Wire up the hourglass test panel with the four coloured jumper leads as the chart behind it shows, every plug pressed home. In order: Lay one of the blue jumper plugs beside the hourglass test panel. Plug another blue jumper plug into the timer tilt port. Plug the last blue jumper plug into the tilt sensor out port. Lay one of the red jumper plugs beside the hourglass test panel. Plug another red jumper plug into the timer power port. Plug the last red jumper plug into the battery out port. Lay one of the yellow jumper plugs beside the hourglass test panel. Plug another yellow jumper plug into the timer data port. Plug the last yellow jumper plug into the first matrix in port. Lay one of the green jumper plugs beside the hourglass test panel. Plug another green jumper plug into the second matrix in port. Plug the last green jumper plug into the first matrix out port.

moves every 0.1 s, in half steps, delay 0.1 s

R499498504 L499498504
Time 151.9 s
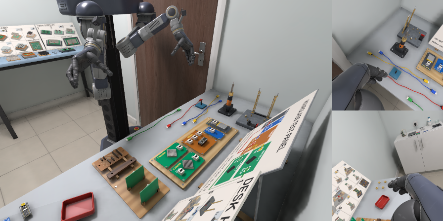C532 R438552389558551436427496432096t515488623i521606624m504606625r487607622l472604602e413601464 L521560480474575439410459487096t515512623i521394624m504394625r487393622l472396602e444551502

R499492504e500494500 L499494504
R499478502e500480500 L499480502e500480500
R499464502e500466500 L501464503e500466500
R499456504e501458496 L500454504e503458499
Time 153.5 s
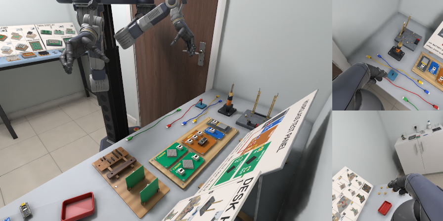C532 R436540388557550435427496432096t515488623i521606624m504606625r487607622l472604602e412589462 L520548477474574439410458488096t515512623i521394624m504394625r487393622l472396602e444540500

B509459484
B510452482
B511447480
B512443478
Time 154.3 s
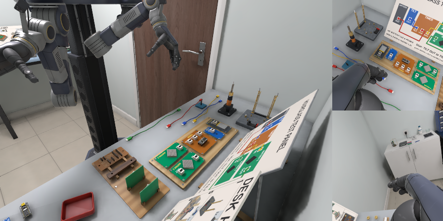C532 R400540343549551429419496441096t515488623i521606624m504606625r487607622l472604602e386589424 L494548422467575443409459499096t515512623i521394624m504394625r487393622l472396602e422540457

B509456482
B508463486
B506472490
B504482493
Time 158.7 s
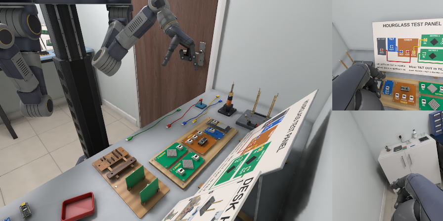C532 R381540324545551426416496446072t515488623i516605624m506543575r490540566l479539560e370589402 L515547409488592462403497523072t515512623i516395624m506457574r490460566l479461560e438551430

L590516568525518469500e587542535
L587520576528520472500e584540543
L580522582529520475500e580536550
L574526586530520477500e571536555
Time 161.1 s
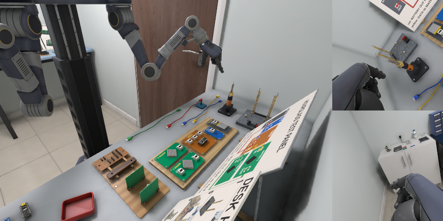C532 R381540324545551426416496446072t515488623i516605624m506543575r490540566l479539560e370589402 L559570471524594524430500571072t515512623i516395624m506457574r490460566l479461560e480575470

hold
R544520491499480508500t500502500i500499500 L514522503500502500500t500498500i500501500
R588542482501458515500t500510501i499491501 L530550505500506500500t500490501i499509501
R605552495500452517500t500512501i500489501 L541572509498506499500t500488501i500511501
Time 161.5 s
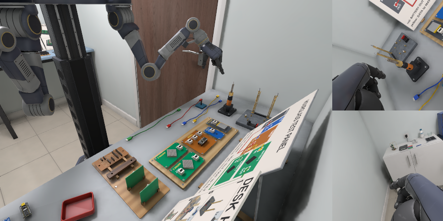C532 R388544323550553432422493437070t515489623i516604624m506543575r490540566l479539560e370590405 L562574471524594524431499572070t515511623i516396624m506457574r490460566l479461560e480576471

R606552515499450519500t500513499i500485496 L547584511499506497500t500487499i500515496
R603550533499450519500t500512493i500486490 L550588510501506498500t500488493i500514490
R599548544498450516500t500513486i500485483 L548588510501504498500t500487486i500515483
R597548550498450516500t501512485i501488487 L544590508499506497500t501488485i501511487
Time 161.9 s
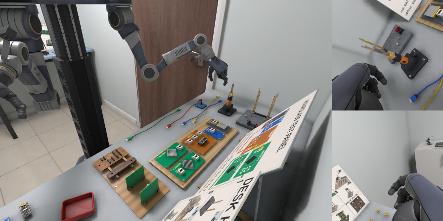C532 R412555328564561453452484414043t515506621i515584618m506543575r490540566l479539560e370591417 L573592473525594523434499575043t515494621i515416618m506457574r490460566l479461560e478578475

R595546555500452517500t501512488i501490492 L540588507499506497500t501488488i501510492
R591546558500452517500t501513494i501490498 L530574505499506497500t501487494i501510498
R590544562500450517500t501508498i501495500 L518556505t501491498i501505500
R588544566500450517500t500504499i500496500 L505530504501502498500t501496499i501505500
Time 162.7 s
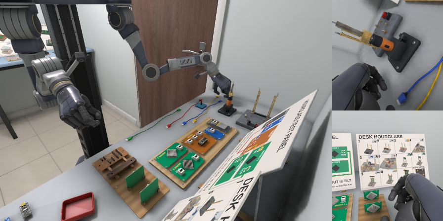C532 R453577358561579503529480406018t517523607i517568608m506543575r490540566l479539560e368591423 L581613475527594521437500578017t517477607i517433608m506457574r490460566l479461560e479579478

R584540573500452517500t500502500i500499500 Lt500499499i500502499l500500499
R582540576500452517500t500502499i500497499 Lt500496499i501505498m500500498r500500498l500500498
R583540579500452517500t501501500i500501500e529490423 Lt500500499i500501500m500500501r500500499l500500499
R583538579500452517500l500500501 Lt500497499i500503499m500500499r500500499l500500499
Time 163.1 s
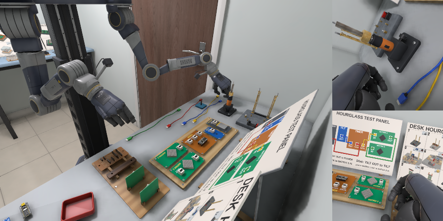C532 R472586376544587522564487424014t517526606i517567607m506543574r490540566l479539559e371590411 L581613475527594522437500578012t517473606i518436607m506457573r490460565l479461559e479579478

R579538575500452517500t500500501r500500501 Lt500500501i499497501m500500502r500500501l500500501
R564530563502452518500
R544518542501456515500
R520506520501472509500
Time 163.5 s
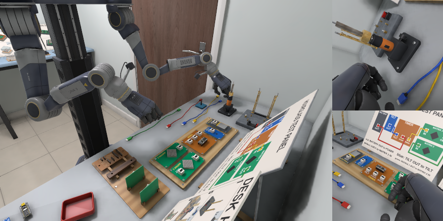C532 R487594391520592534588498453014t517526607i517568607m506543574r490540566l478539560e382586394 L581613475527594522437500578012t517472606i517434607m506457574r490460566l479461559e479579478

hold
hold
hold
hold
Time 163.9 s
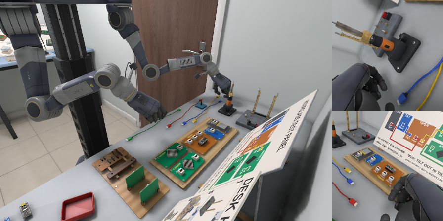C532 R488595393515592536592500461014t517526607i517568607m506543574r490540566l478539560e386583389 L581613475527594521437500578013t517472606i517433608m506457575r490460566l478461559e479579478

hold
hold
R496498499
hold
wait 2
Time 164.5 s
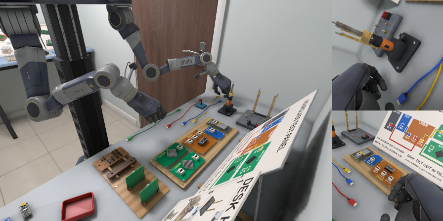C532 R488595392515592536592500460014t517526607i517568607m506543574r490540566l478539560e386583389 L581613475527594521437500578013t517472606i517433608m506457575r490460566l478461559e479579478

L497510501500498500500t500499500i500501500
L496522500500496500500t501494498i501505498m500500498r500500498l500500499
L496526500500494500500t500498500i500501500m500499500r499500500l501500500
L496522500500494500500t501494498i501506498m500500498r500500498l501500499
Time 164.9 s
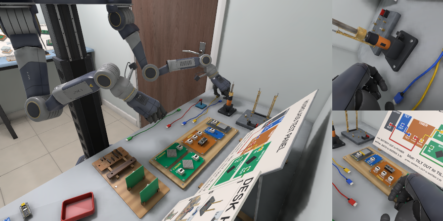C532 R488595392515592536592500460014t517526607i517568607m506543574r490540566l478539560e386583389 L581616475527594522436500577009t517470606i518436607m506457574r490460565l478461559e478579478

L496518500500494500500t500501501i500501501m500500501r500500501l500500501e494502493
L496514500498494499500t500499499i500503499m500500499r500499500l500500499e495500492
L497514501t500502501i500499501m500500501r500500501l500500501
L497516501
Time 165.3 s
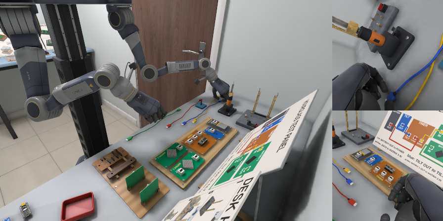C532 R488595392515592536592500460014t517526607i517568607m506543574r490540566l478539560e386583389 L581621475525594522432501574006t518468605i518438607m506457573r490460565l479461559e476580478

L497510501
hold
hold
Lt500496501i500504501
hold
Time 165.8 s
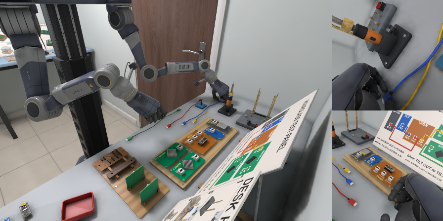C532 R488595392515592536592500460014t517526607i517568607m506543574r490540566l478539560e386583389 L581622475526594522432501574007t518469606i518437607m506457574r490460566l479461560e476580478

Li500504501
Lt500497500i500505500
Lt501499498i501503498
L497502501502500501500t501491494i502510494m500500498r500499498l500500498
Lt502484490i503515490m500500497r500500497l501500497
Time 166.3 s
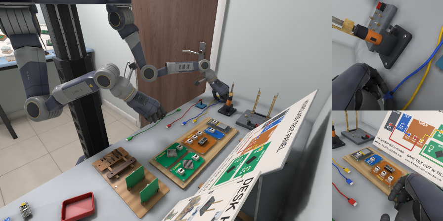C532 R488595392515592536592500460014t517526607i517568607m506543574r490540566l478539560e386583389 L581622475526594522432501574002t517466607i518441608m506457574r490460566l479461560e476580478

Lt502483490i503516490m500500497
Lt502482489i503517490m500500497r500500497l501499497
Li502518490m500500497r500500497
Lt502482489m500500497l500500498
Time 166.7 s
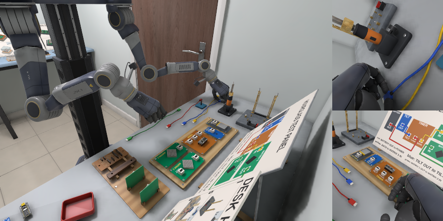C532 R488595392515592536592500460014t517526607i517568607m506543574r490540566l478539560e386583389 L581622475526594523432501574001t518465606i520441607m506457571r490460563l479461557e476580478

Li503518489m500500497r500500497l500500498
hold
L497496501m500500497r500499497l500499498
L497484501
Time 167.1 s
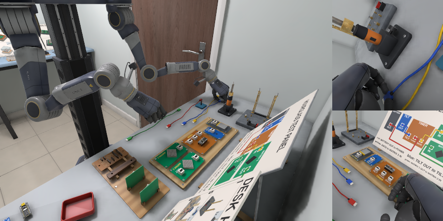C532 R488595392515592536592500460014t517526607i517568607m506543574r490540566l478539560e386583389 L580622475526594523432501574001t518465606i518442608m506457567r490460559l479460554e476580478

L496464499501504496500t502483490i504516490m500500497r500499498l500499498
L493444495504508489500t501487493i502512493r499499498l500499498
L488422491508512484500t501492495i502508495m500499498
L483398487509514482500r499499499l500499499
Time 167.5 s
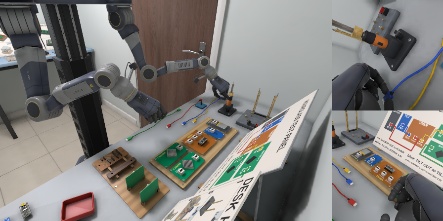C532 R488595392515592536592500460014t517526607i517568607m506543574r490540566l478539560e386583389 L580615475530592524435502576001t518465606i518442608m506457564r490459557l478459552e475581478

L476386480509514482500t501491495i502509495m500498499r500498499
L468386473508512484500t501488494i502511494
L460390464508512484500t501487493i502512493
L452396456508514484500t501485491i502514491
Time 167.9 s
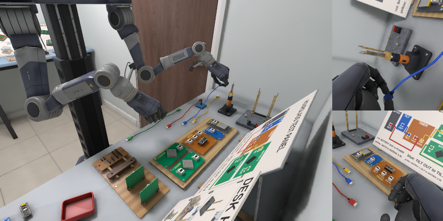C532 R488595392515592536592500460014t517526607i517568607m506543574r490540566l478539560e386583389 L576591470545586526443505582002t518466606i519442608m506455562r490457556l478458551e473582477

L446402452508514484500t502483490i503516490
L442406446508512484500t502481489i502517488e494496476
L438412442508512484500e495494473
L435416439508512484500t503480488i503519488e497492475
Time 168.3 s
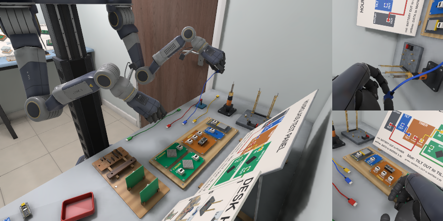C532 R488595392515592536592500460014t517526607i517568607m506543574r490540566l478539560e386583389 L565569459558577526453506588002t518465606i519442608m506455562r490457556l478458551e471582474

L432420438510514485500
L431424435508514484500
R511500506500490500500 L429428434508512484500
R532502517500474500500 L427428434509512482500t502482489i503517488
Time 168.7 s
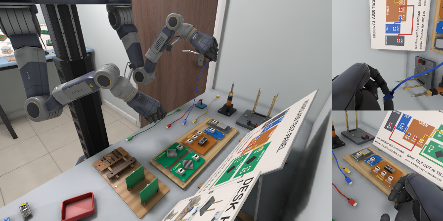C532 R488595392515592536592500460014t517526607i517568607m506543574r490540566l478539560e386583389 L551551445570567524463505593002t518465606i519442608m506455562r490457556l478458551e470580468

R554504527500464500500 L428428432509514482500t502485491i503514490
R567506536500462500500 L429430432508514484500t502489494i502511493
R577506540501462498500 L442444446508512484500t501491496i501509495
R578506543501460498500 L463466469508512484500t501490495i502509495
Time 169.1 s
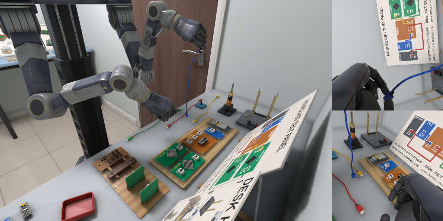C532 R499596398505592539599501484014t517526607i517568607m506543574r490540566l478539560e397577383 L536535430581555521473503596002t518466607i518442608m506455562r490457556l478458551e470576460

R572506540499460497500 L472474479507510488500
R562506534499462497500 L468468473
R540502524501472498500 L471472474
R515498510501486498500 L483486487500502500500
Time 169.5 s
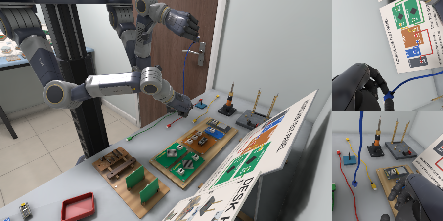C532 R514598406494592539599501514014t517526607i517568607m506543574r490540566l478539560e415564382 L528527422587547518480500598002t518466607i519442608m506455562r490457556l478458551e470573456

hold
hold
R497500501 L497498501
hold
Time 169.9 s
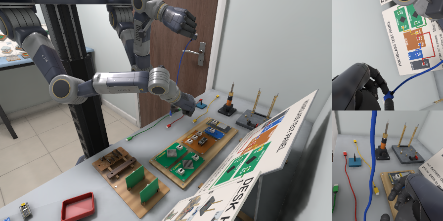C532 R516598407492592538598500521014t517526607i517568607m506543574r490540566l478539560e419562383 L526525421587547517480500598002t518466607i519442608m506455562r490457556l478458551e471571454

hold
hold
hold
hold
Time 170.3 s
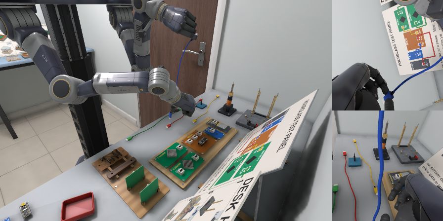C532 R517598407492592538598500520014t517526607i517568607m506543574r490540566l478539560e419562383 L526525420587547517480500598002t518466607i519442608m506455562r490457556l478458551e471571454

hold
hold
hold
hold
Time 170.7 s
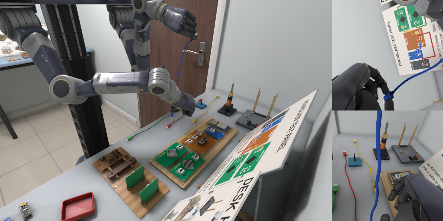C532 R517598407492592538598500520014t517526607i517568607m506543574r490540566l478539560e419562383 L526525420587547517480500598002t518466607i519442608m506455562r490457556l478458551e471571454

hold
hold
hold
hold
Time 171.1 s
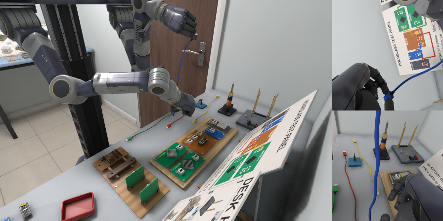C532 R517598407492592538598500520014t517526607i517568607m506543574r490540566l478539560e419562383 L526525420587547517480500598002t518466607i519442608m506455562r490457556l478458551e471571454

hold
hold
hold
hold
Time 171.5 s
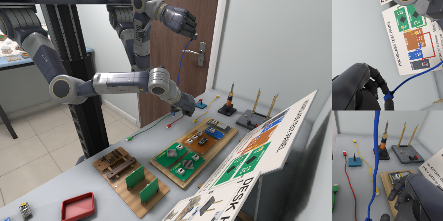C532 R517598407492592538598500520014t517526607i517568607m506543574r490540566l478539560e419562383 L526525420587547517480500598002t518466607i519442608m506455562r490457556l478458551e471571454

hold
hold
hold
hold
